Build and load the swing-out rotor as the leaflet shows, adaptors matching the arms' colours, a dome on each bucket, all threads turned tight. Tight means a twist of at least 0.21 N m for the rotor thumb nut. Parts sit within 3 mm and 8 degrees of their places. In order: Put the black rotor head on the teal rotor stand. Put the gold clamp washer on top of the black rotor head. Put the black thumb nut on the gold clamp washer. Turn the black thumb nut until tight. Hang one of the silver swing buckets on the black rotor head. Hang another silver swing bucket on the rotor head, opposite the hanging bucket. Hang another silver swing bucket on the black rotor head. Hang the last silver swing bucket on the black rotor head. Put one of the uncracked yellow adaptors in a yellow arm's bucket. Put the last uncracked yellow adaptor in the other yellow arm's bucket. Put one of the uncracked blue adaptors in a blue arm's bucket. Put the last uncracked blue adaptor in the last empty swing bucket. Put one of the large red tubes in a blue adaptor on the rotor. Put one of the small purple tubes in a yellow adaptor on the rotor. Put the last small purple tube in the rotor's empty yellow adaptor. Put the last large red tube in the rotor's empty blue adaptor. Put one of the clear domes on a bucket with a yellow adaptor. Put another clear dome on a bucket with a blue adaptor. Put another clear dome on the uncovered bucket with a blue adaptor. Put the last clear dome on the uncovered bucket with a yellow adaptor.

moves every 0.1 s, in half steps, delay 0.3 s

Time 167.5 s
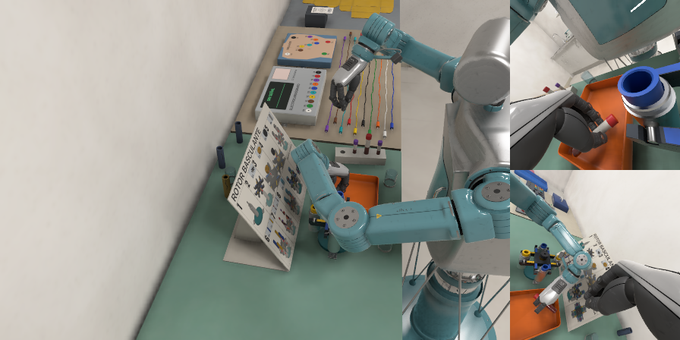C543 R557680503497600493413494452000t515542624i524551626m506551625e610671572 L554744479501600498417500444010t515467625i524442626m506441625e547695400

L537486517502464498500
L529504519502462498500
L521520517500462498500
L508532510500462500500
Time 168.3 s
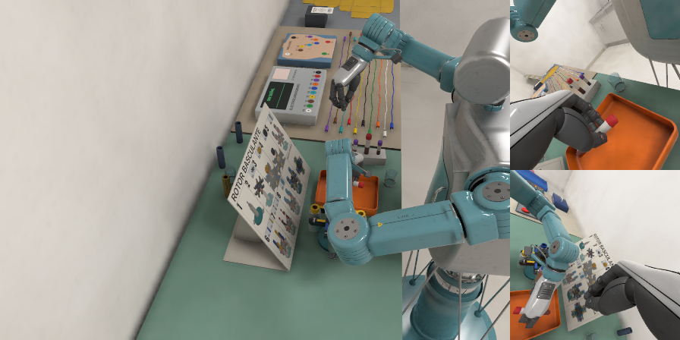C543 R557680503497600494413494452000t515542624i524551626m506551625e610671572 L566741484501600499458500409010t515467624i524442626m506442625e547697392

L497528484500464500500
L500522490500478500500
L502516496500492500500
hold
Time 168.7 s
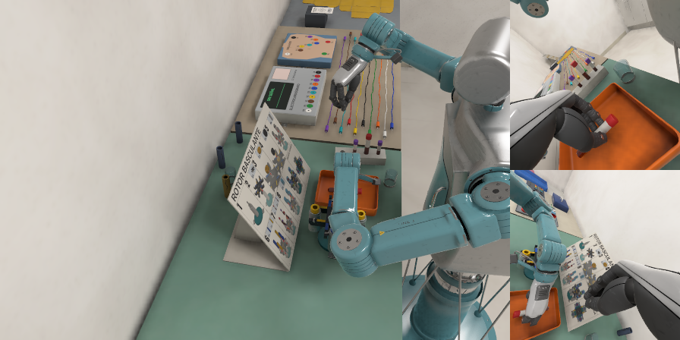C543 R557680503497600494413494452000t515542624i524551626m506551625e610671572 L564748482502600500483500401010t515467624i524442626m506442625e549701387

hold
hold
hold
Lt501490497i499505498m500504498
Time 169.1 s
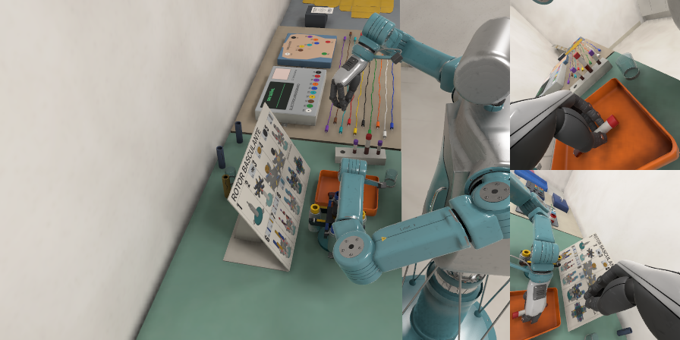C543 R557680503497600494413494452000t515542624i524551626m506551625e610671572 L565750481501600501490501401010t515467625i524442625m506442625e549702386

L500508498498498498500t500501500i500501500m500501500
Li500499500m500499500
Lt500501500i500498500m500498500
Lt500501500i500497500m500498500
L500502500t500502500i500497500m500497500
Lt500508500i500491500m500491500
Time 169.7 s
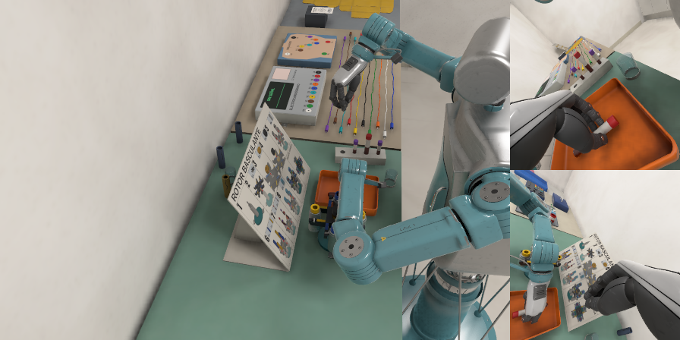C543 R557680503497600494413494452000t515542624i524551626m506551625e610671572 L565750481502600500491500400014t515469625i524441626m506441625e549702386

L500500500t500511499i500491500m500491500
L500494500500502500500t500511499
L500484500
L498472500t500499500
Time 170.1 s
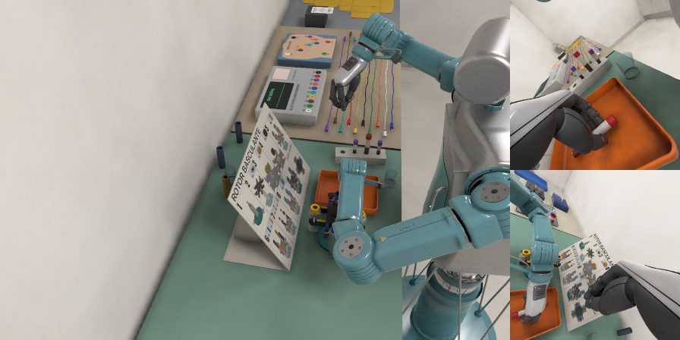C543 R557680503497600494413494452000t515542624i524551626m506551625e610671572 L565750481502600500491500400023t515473624i524434626m506434625e550702386

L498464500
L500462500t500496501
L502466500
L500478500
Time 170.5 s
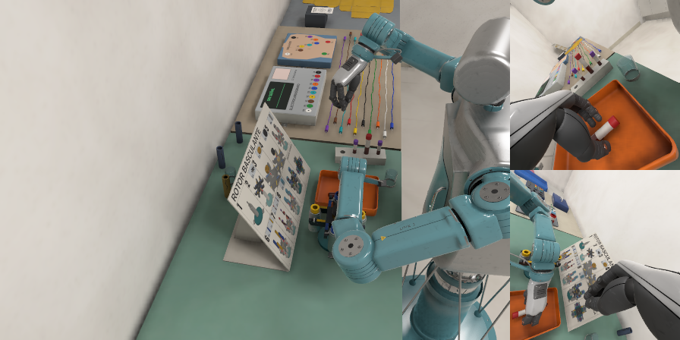C543 R557680503497600494413494452000t515542624i524551626m506551625e610671572 L564746481502600500490500400035t515480624i524430626m506430625e548700386

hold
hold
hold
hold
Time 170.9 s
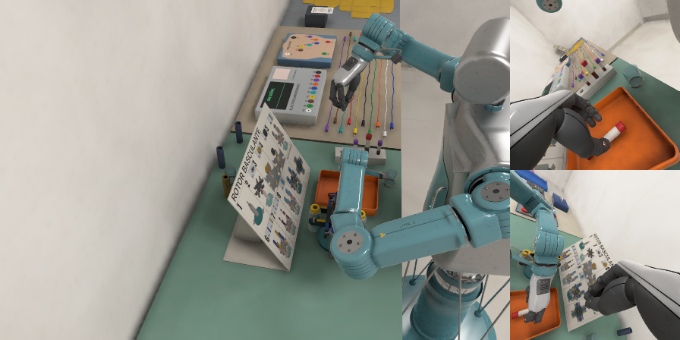C543 R557680503497600494413494452000t515542624i524551626m506551625e610671572 L565741481502600500490500400032t515477625i524430626m506430625e547698387

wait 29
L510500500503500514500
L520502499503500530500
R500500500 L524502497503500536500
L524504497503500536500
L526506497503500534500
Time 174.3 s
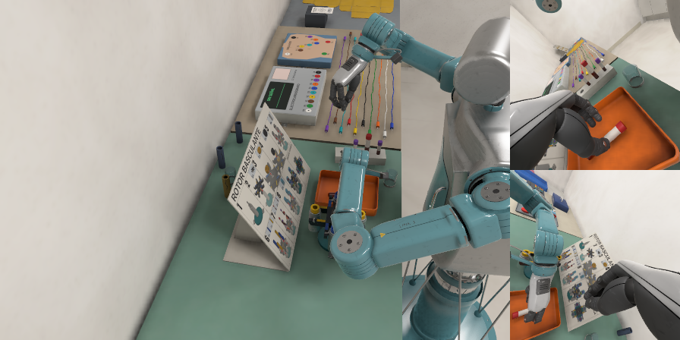C543 R557680503497600494413494452000t515542624i524551626m506551625e610671572 L565741481495600501490500401032t515477625i524430626m506430625e548698387

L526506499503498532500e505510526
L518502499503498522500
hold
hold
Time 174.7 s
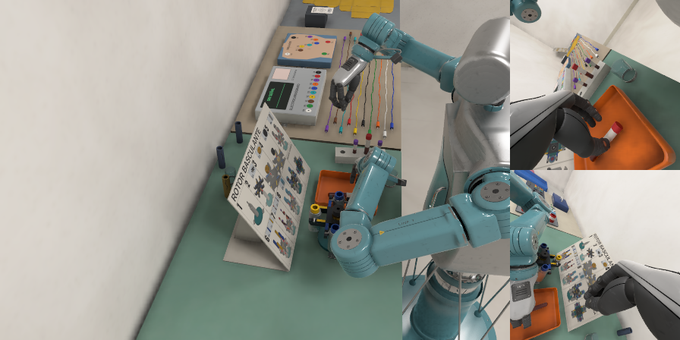C543 R557680503497600494413494452000t515542624i524551626m506551625e610671572 L570742481471596503490500400032t515477625i524430626m506430625e549701391

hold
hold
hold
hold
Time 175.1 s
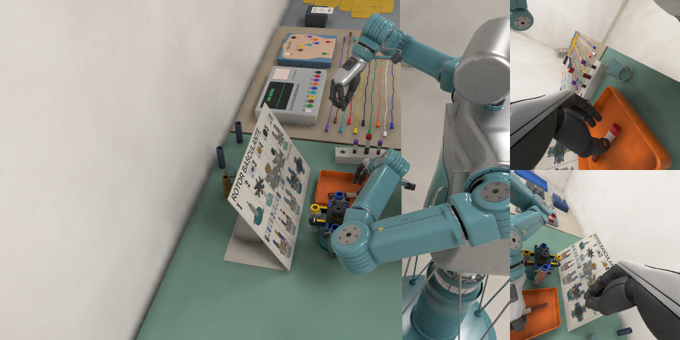C543 R557680503497600494413494452000t515542624i524551626m506551625e610671572 L571742481464593503491500400032t515477625i524430626m506430625e549701392

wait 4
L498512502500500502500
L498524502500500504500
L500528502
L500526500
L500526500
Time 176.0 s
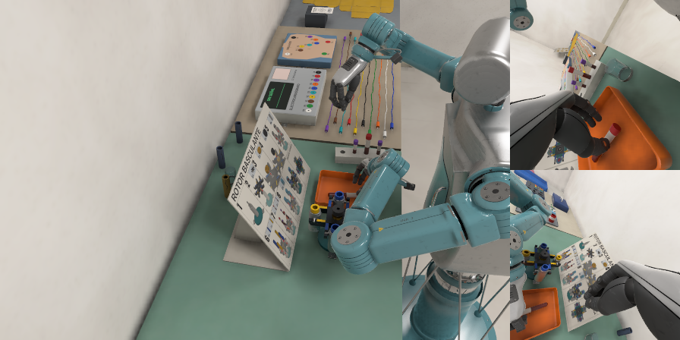C543 R557680503497600494413494452000t515542624i524551626m506551625e610671572 L571743481463593503491500400032t515477625i524430626m506430625e549702392

L500524500t500497500i500504500m500502500
L500516500t500495500i500506500m500504500
L500508500t500495500i500506500m500504500
Lt500495500i500506500m500504500
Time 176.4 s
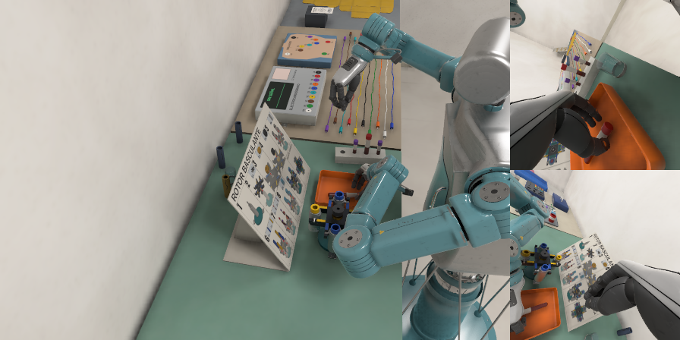C543 R557680503497600494413494452000t515542624i524551626m506551625e610671572 L570749481463593503491500400032t515476625i524430626m506430625e551705392

Lt500495500i500507500m500504501
Lt500495499i500507499m500504500
Lt500495500i500507499m500505500
L498508496t500500499i500502500m500506500
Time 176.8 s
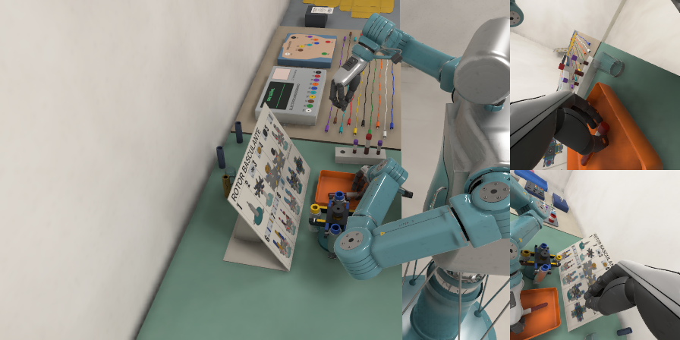C543 R557680503497600494413494452000t515542624i524551626m506551625e610671572 L571750482463593504491501400020t515470625i524435626m506435625e551705391

hold
Lm500505500
Lt501494499i500504499m500501499
Lt501487497i499508497m500503497
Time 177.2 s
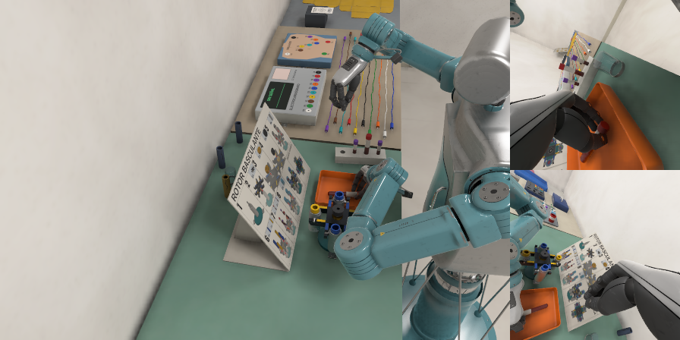C543 R557680503497600494413494452000t515542624i524551626m506551625e610671572 L571749482463593505491501400015t515469625i524438626m506441626e551705391

Lt502481494i499511496m500505496
Lt502482494i498512496m500507497
L500506496m500506498
L500502496
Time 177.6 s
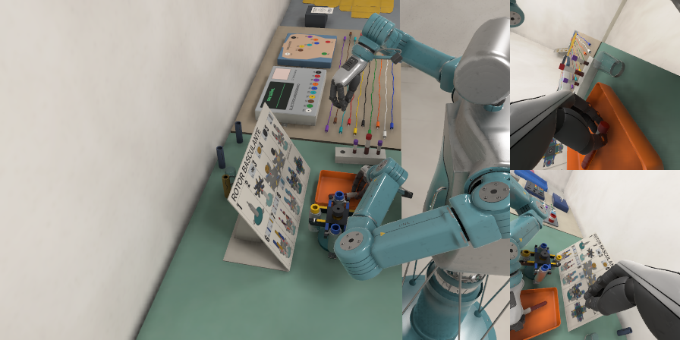C543 R557680503497600494413494452000t515542624i524551626m506551625e610671572 L571750482463593505491501400011t515467624i524439626m506443624e551705391

L498494496
L498478498
L500460500
L502448502
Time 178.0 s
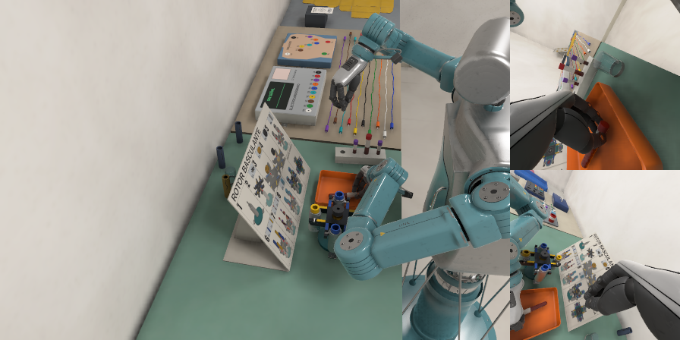C543 R557680503497600494413494452000t515542624i524551626m506551625e610671572 L571750481463593504491501400010t515466624i523439626m506444624e551705391

L500446500
L500464500
L500486500
L500498500
